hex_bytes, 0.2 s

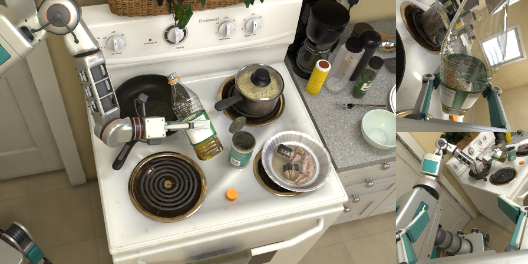R -434 830 185, 21 39 90, 88 32 -34, 144. L 87 1119 761, 95 18 25, 30 -78 -55, 75. Camera 2185, 6 84 55, 100 -7 0

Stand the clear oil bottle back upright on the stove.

8008007FF80080080000280382B82B83A7A699B80D
